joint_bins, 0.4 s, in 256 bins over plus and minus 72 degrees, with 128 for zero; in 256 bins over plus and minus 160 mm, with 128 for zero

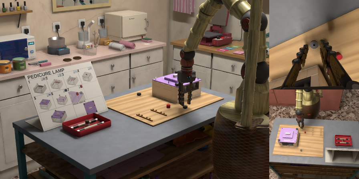R joints 15 8 41 103 0 28 13, 480 -122 53, 0 0 -100, 48 88 0, 35. Torso joints 264. Base. Camera -692 1731 844, 61 -73 -31, -77 -64 0

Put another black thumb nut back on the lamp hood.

128 130 130 127 127 124 130 67 128 128 128 128
